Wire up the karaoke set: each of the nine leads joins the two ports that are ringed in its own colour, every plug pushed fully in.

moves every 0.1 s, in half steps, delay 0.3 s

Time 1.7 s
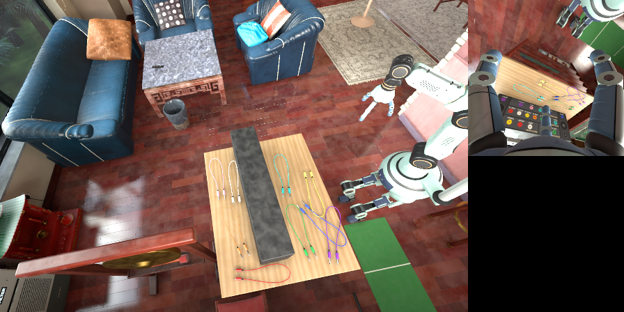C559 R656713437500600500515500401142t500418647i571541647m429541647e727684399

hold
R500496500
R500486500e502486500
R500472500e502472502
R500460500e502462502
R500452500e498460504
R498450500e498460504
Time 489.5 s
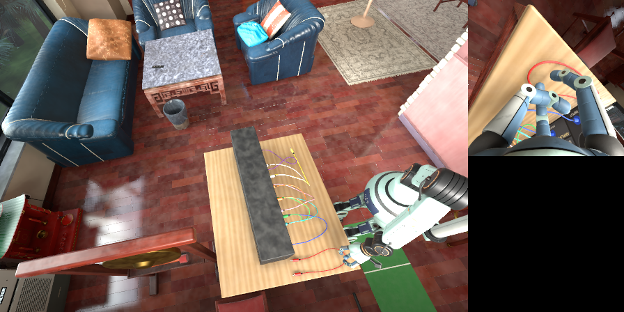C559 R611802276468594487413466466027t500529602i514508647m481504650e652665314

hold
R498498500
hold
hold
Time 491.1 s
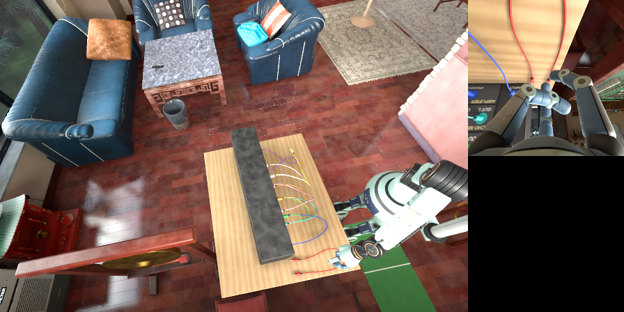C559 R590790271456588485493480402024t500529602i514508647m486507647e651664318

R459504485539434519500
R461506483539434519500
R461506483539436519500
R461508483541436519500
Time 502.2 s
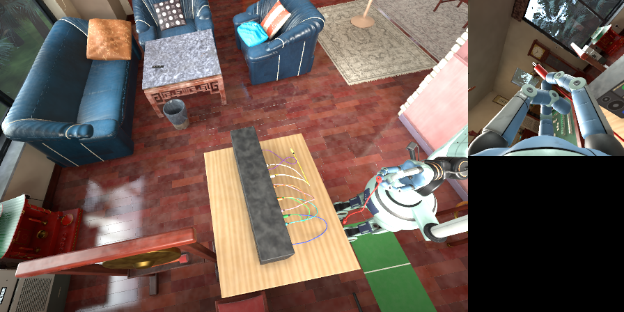C559 R602658319403484480485599498014t500529602i507505646m494505646e728660386

hold
hold
hold
hold
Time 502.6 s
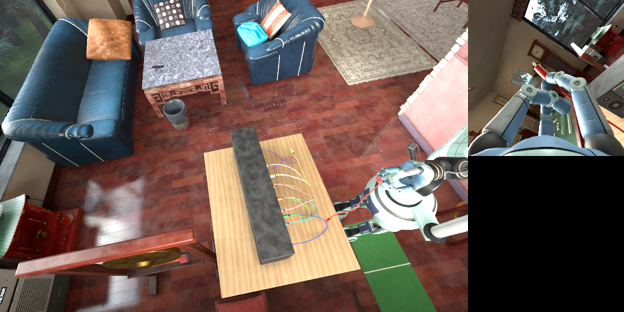C559 R602658319403484480485599498014t500528602i507505646m494505646e728660387

hold
hold
hold
hold
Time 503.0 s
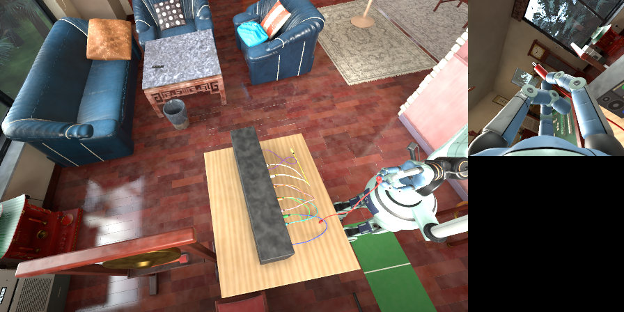C559 R602658319403484480485599498014t500529602i507505646m494505646e728660387

hold
hold
hold
hold
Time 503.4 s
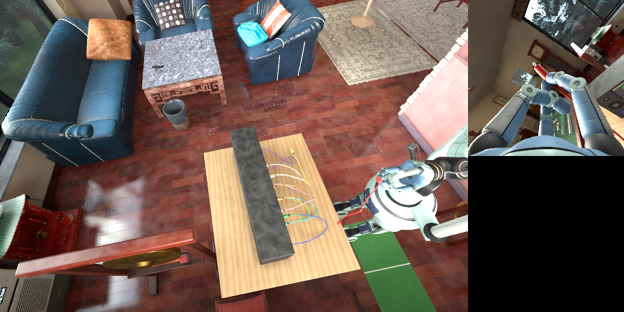C559 R602658319403484480485599498014t500529602i507505646m494505646e728660387

hold
hold
hold
hold
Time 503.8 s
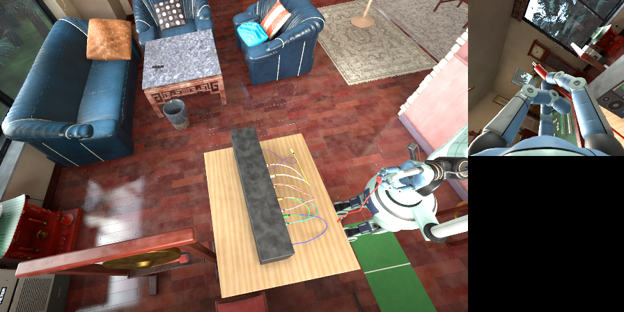C559 R602658319403484480485599498014t500528602i507505646m494505646e728660387

hold
hold
hold
hold
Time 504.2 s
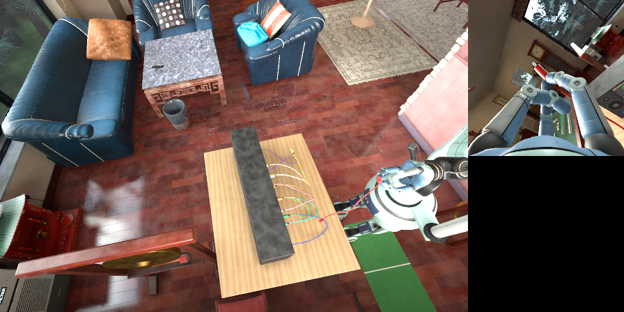C559 R602658319403484480485599498014t500529602i507505646m494505646e728660387

hold
hold
hold
hold
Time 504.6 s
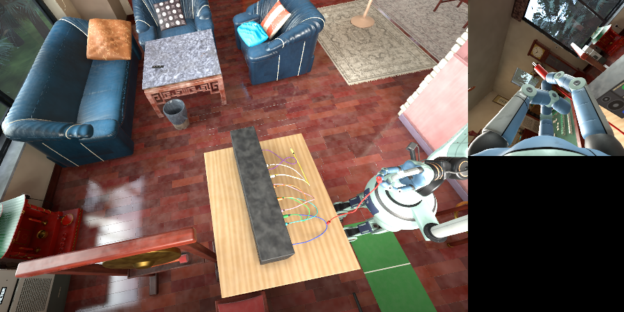C559 R602658319403484480485599498014t500528602i507505646m494505646e728660387

hold
hold
hold
hold
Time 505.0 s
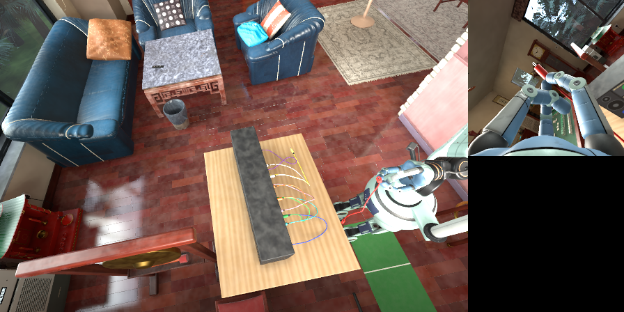C559 R602658319403484480485599498014t500529602i507505646m494505646e728660387

hold
hold
hold
hold
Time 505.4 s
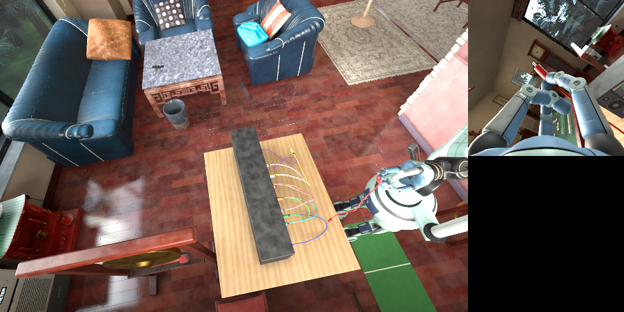C559 R602658319403484480485599498014t500529602i507505646m494505646e728660387

hold
hold
hold
hold
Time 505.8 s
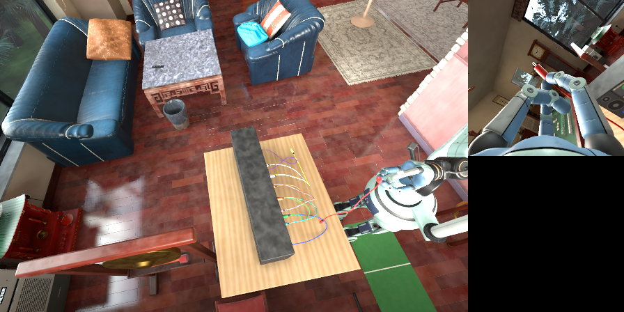C559 R602658319403484480485599498014t500528602i507505646m494505646e728660387

hold
hold
hold
hold
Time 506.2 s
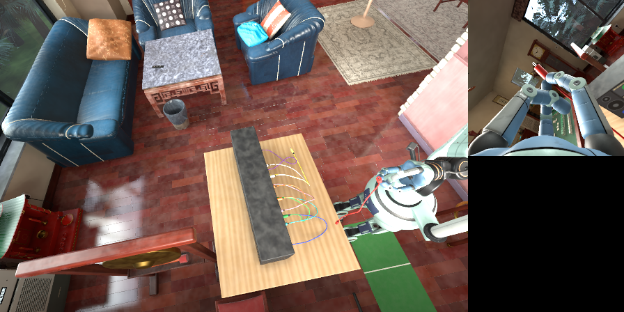C559 R602658319403484480485599498014t500529602i507505646m494505646e728660387

hold
hold
hold
hold
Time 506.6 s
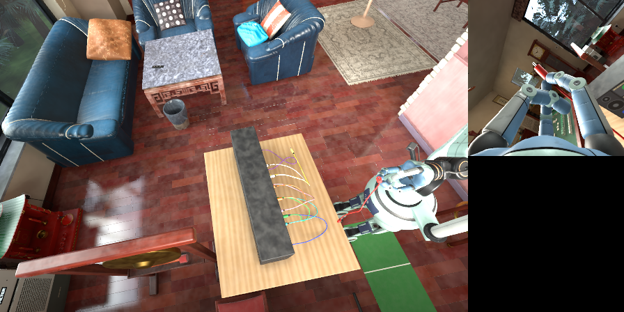C559 R602658319403484480485599498014t500528602i507505646m494505646e728660387

hold
hold
hold
hold
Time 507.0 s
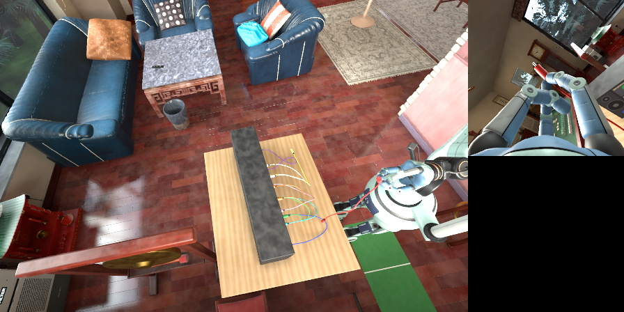C559 R602658319403484480485599498014t500529602i507505646m494505646e728660387

hold
hold
hold
hold
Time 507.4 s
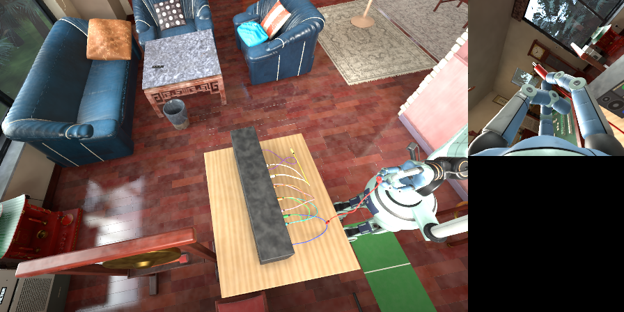C559 R602658319403484480485599498014t500529602i507505646m494505646e728660387

hold
hold
hold
hold
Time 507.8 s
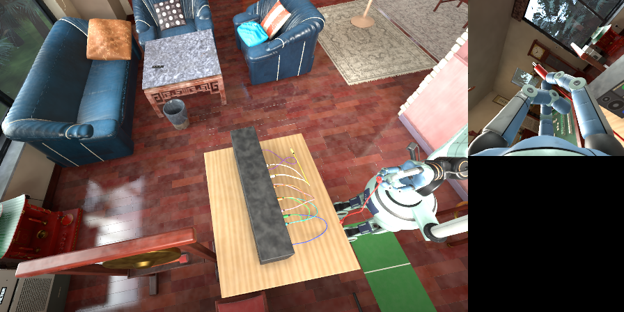C559 R602658319403484480485599498014t500528602i507505646m494505646e728660387

hold
hold
hold
hold
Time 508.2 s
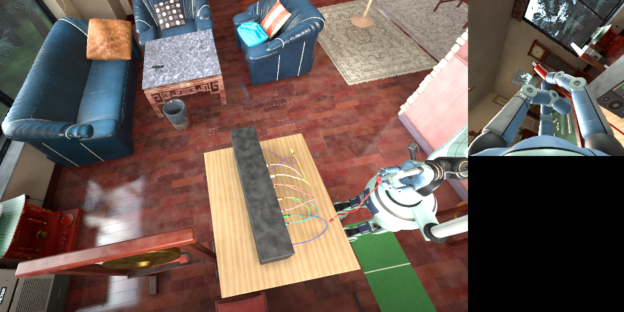C559 R602658319403484480485599498014t500529602i507505646m494505646e728660387

hold
hold
hold
hold
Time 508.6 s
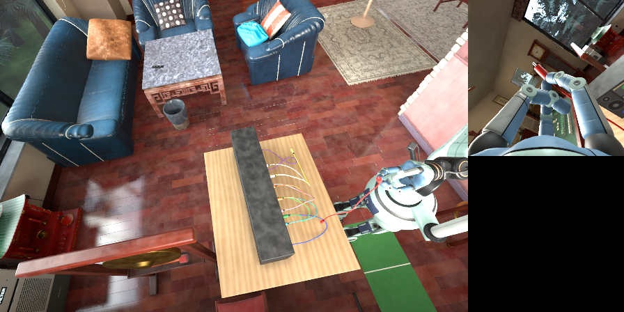C559 R602658319403484480485599498014t500528602i507505646m494505646e728660387

hold
hold
hold
hold
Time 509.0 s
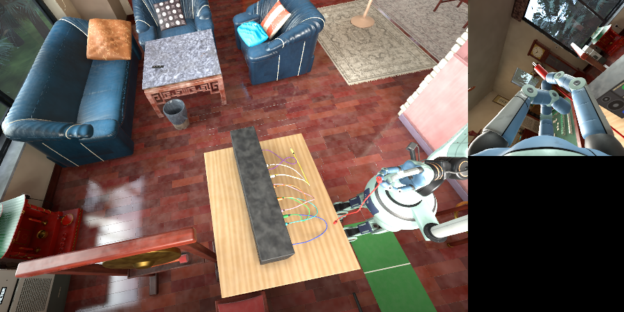C559 R602658319403484480485599498014t500529602i507505646m494505646e728660387

hold
hold
hold
hold
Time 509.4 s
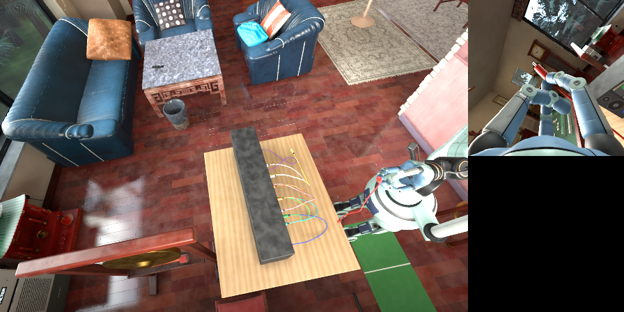C559 R602658319403484480485599498014t500529602i507505646m494505646e728660387

hold
hold
hold
hold
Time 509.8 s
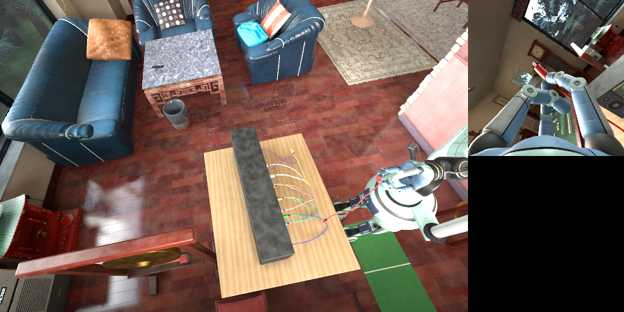C559 R602658319403484480485599498014t500528602i507505646m494505646e728660387

hold
hold
hold
hold
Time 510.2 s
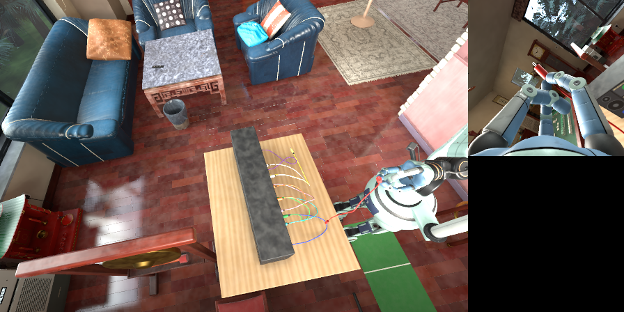C559 R602658319403484480485599498014t500529602i507505646m494505646e728660387

hold
hold
hold
hold
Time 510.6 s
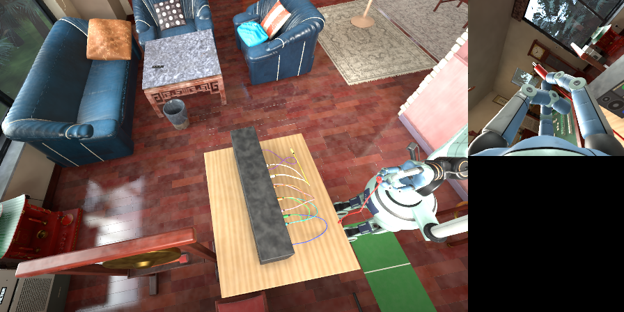C559 R602658319403484480485599498014t500528602i507505646m494505646e728660387

hold
hold
hold
hold
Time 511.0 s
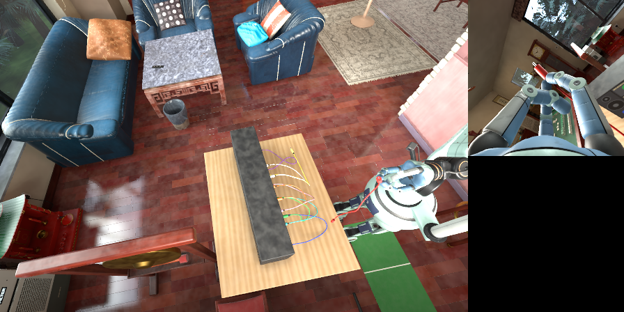C559 R602658319403484480485599498014t500529602i507505646m494505646e728660387

hold
hold
hold
hold
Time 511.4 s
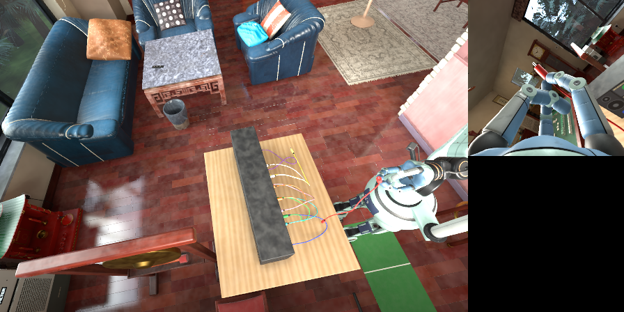C559 R602658319403484480485599498014t500529602i507505646m494505646e728660387

hold
hold
hold
hold
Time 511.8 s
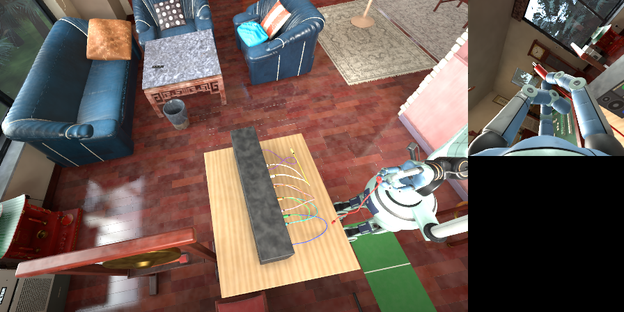C559 R602658319403484480485599498014t500528602i507505646m494505646e728660387

hold
hold
hold
R498500506500502502500
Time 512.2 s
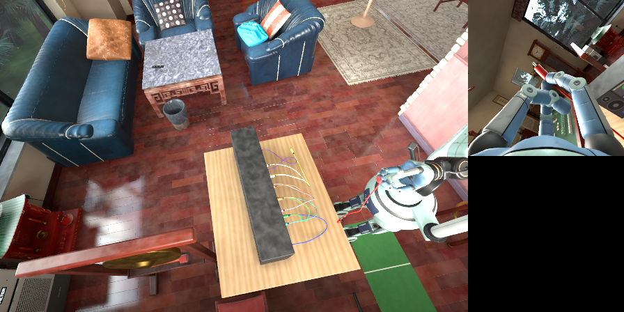C559 R602658319403484480485599498014t500529602i507505646m494505646e728660387

R498500512500504502500
R497500518500506500500
R497500524500508500500
R495502530500510500500
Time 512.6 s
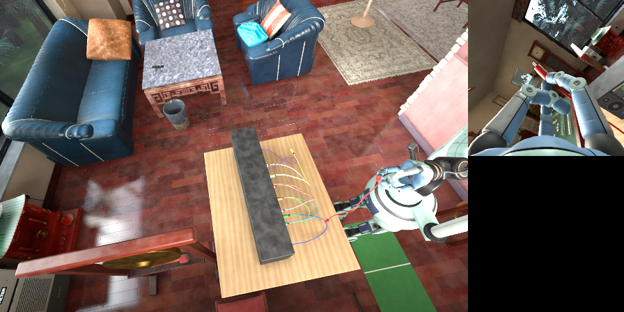C559 R602658320403484482484599498014t500528602i507505646m494505646e729660386

R493502534500512500500
R493502540500514500500
R492504548502516500500
R490504554502518500500
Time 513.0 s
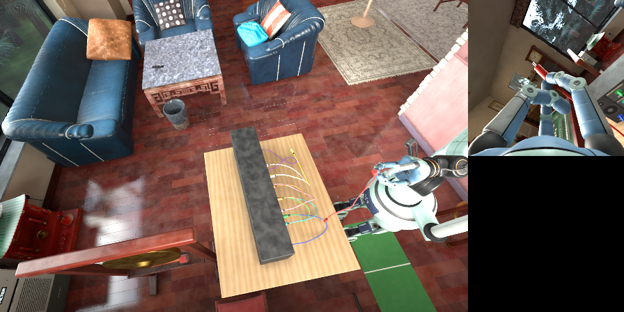C559 R601658326402484489484599499014t500529602i507505646m494505646e732660384

R488504558502520500500
R488506560502522498500
R488512562504522496500
R488516564504522496500
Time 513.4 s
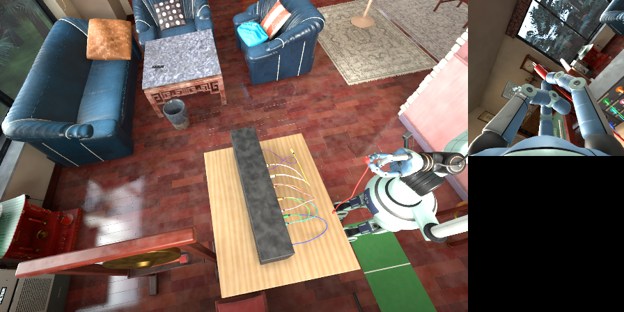C559 R599659338401484501484599503014t500529602i507505646m494505646e737660378

R488520564504522494500
R486526563506522492500
R486532561506522490500
R488536560506520488500
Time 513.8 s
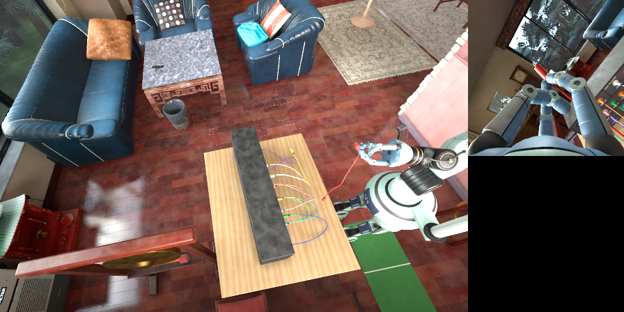C559 R597662353402487517488599508014t500528602i507505646m494505646e739659368

R488542560506518486500
R488546556505516484500
R486552555505516482500
R486558555503514478500
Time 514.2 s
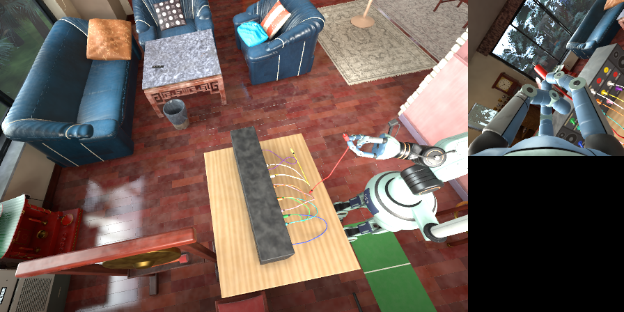C559 R594670366405494530498599513014t500529602i507505646m494505646e737657358

R488562554501512476500
R488566550501510476500
R486572549501510474500
R482574553499508472500
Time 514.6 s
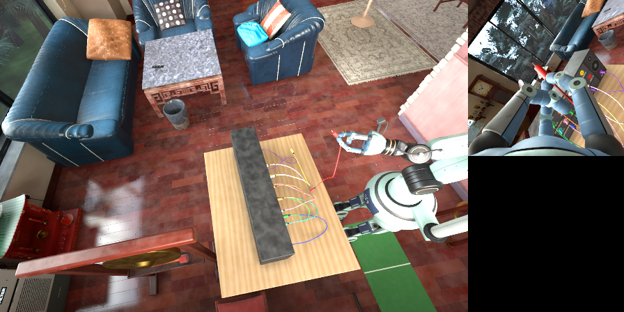C559 R591683378409508540516598515014t500528602i507505646m494505646e731654349

R480574557497506470500
R478576561493506470500
R476576561493504470500
R474578563491502470500
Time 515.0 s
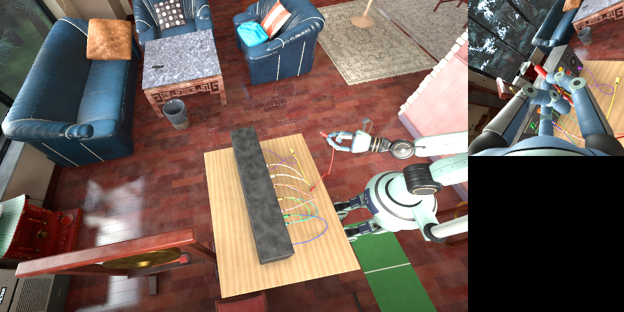C559 R587699390415527545536592514014t500529602i507505646m494505646e719650344

R474576563489502472500
R472574561487498474500
R472574555485496474500
R475562541489496480500
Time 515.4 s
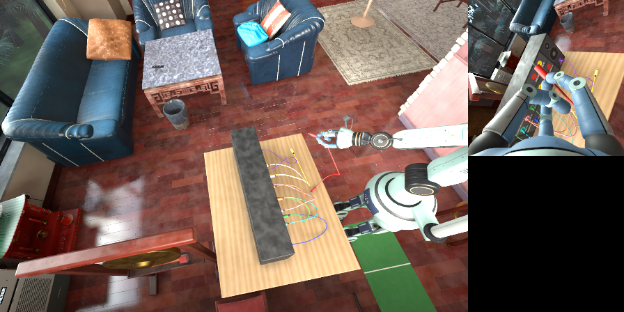C559 R582717403424548544556583507014t500529602i507505646m494505646e700647345

R479546529492496488500
R481538525492494490500
R477544527490492490500
R467556529486490488500
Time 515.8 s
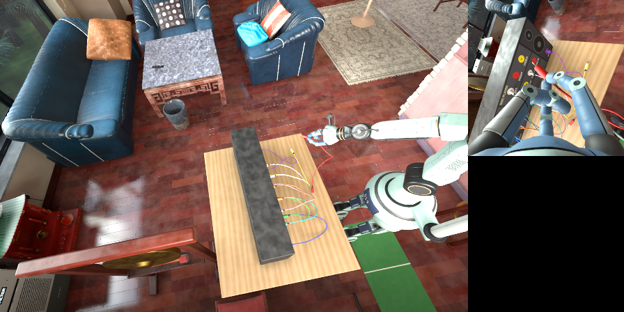C559 R576730413431563536568574501014t500528602i507505646m494505646e683647352

R459566531484486487500
R457566529484484489500
R457564523486484490500
R457560517486486492500
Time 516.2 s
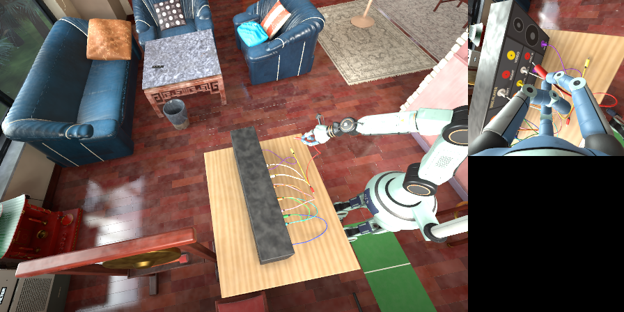C559 R570743419435572524574567500014t500529602i507505646m494505646e669650362

R454554512488486494500
R452550508490484496500
R450548502492484498500
R450544498492486500500
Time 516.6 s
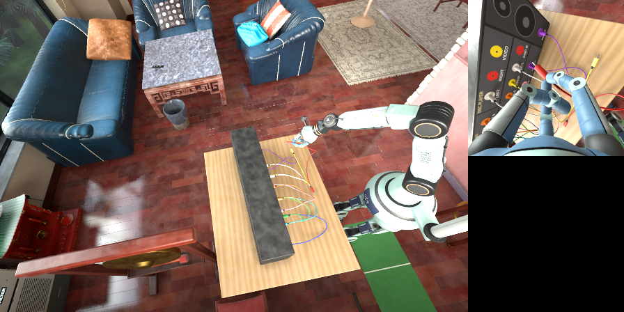C559 R560756422438578508578562502014t500528602i507505646m494505646e654658374

R450538494494488502500
R454534492494488502500
R458532491496490500500
R460528493498490502500
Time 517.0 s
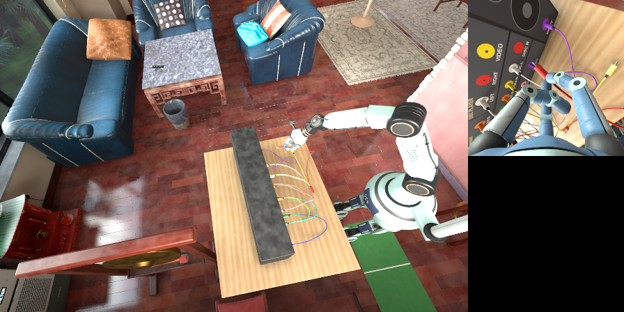C559 R548766422438579497578562507014t500529602i507505646m494505646e643667381

R464522495498492502500
R468520495498494502500
R472516493500494502500
R474510493500496502500
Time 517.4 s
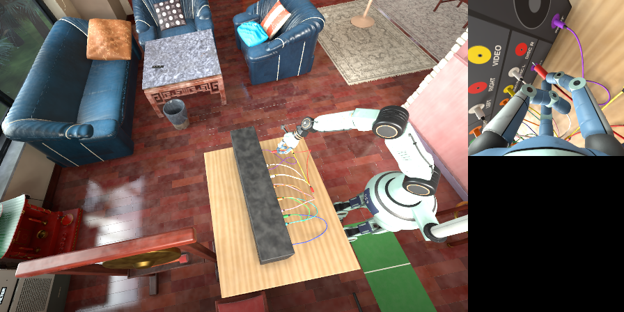C559 R539772420439578490577562511014t500529602i507505646m494505646e636675385

R478508495500498502500
R482506497500498504500
R486506496
R490504498
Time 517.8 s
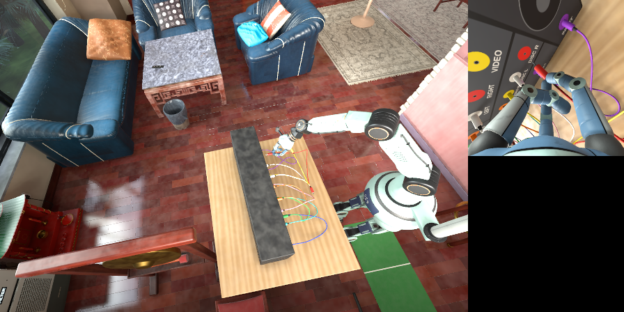C559 R533775419438578488576563514014t500528602i507505646m494505646e632679386

R494500498502498500500
hold
R500500500500500500500
hold
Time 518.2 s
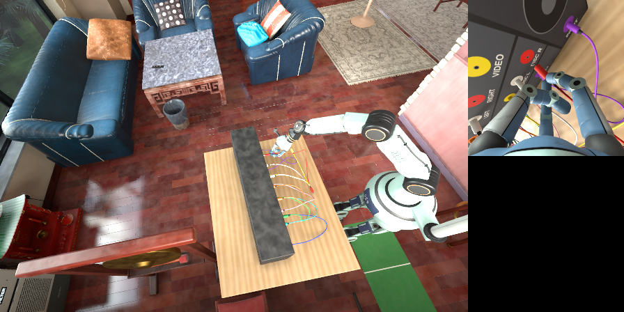C559 R531776418437577488575564515014t500529602i507505646m494505646e631681386

hold
R488502498500500498500
R478502495500498496500
R478502495
R486500496
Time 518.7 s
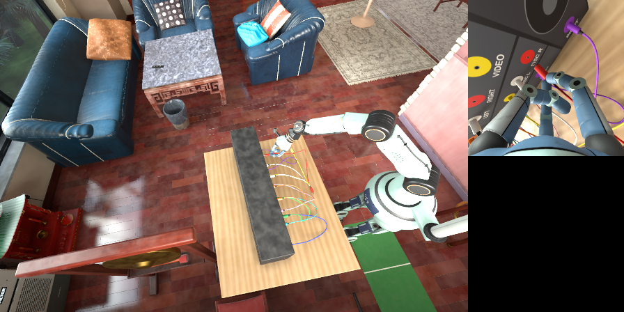C559 R530776418438577488576563515014t500528602i507505646m494505646e630681387

R488500498
R488500498
R490500498
Ri485498492m514498492
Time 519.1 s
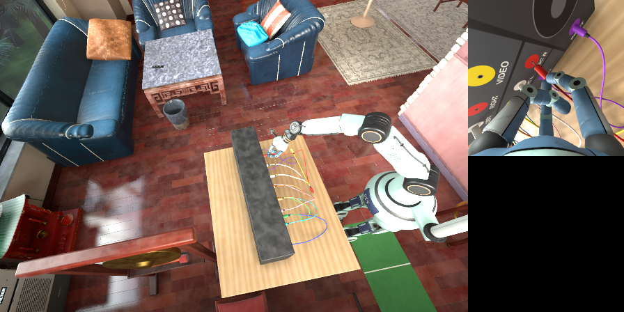C559 R526776417439578487576563516014t500529602i507505646m494505646e628684386

hold
hold
R490500498
R482498497
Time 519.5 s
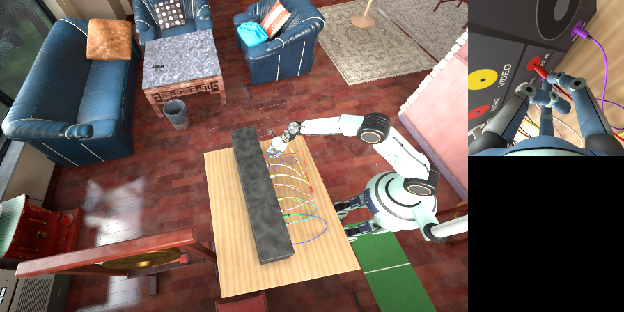C559 R525776417439578487577562516015t500528602i507506646m493506646e627684386

R478496495i486496492
R476494495m515495492
R476496493500502502500i486492491m515492491
R478500493
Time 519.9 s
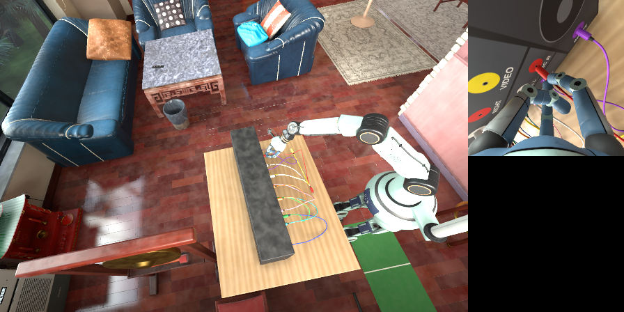C559 R523775417439578487577562515018t500528602i507509646m493509646e626686386

R484500497
hold
hold
Ri503502500m497501500
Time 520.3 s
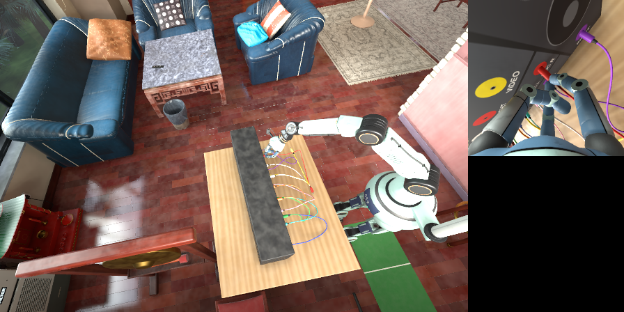C559 R522775417439578488577562515021t500529602i507512647m493512647e626686386

Ri504502500m496502500
Ri506502500m495502500
Ri504499500m496500500
Ri502497501m498497501
Ri498495501m502495501
